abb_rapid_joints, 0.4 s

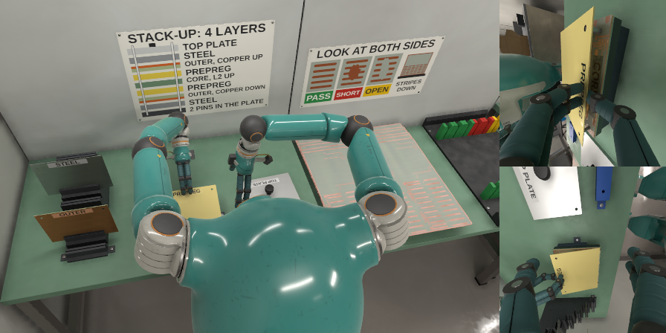R joints 87 31 -63 112 85 -89 -88, 342 50 185, -1 18 -98, -100 -8 -1, 126, tips 0 -75 146, 12 74 147, -12 74 147. L joints 87 30 -108 36 -43 113 23, 420 210 81, -81 -6 -58, 58 5 -81, 0, tips 0 8 146, 12 -7 146, -12 -7 146. Torso joints 478. Base. Camera -394 135 1115, 65 -11 -75, -13 -99 3
T_ROB_R: MoveAbsJ [87.3,31.3,-63.5,112.2,84.9,-88.7,-88.0], vmax, fine, tool0;
T_ROB_R: g_MoveTo 126.1;
T_ROB_R: Set_thumb [0.0,-74.9,145.6];
T_ROB_R: Set_index [11.5,73.7,146.7];
T_ROB_R: Set_middle [-11.5,73.7,146.7];
T_ROB_L: MoveAbsJ [87.0,30.0,-107.7,36.1,-42.6,112.8,22.8], vmax, fine, tool0;
T_ROB_L: g_MoveTo 0.0;
T_ROB_L: Set_thumb [0.0,7.9,145.8];
T_ROB_L: Set_index [11.5,-7.0,145.9];
T_ROB_L: Set_middle [-11.5,-7.2,146.0];
Set_torso [478.2];
Set_base [0.0,0.0,0.0];

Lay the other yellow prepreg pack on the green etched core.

T_ROB_R: Set_index [11.5,73.6,146.8];
T_ROB_R: Set_middle [-11.5,73.6,146.8];
T_ROB_L: MoveAbsJ [86.3,29.0,-107.8,34.4,-43.0,112.9,22.0], vmax, fine, tool0;
T_ROB_L: g_MoveTo 0.1;
T_ROB_L: Set_thumb [0.0,-5.0,139.4];
T_ROB_L: Set_index [11.5,2.0,141.9];
T_ROB_L: Set_middle [-11.5,1.8,141.0];
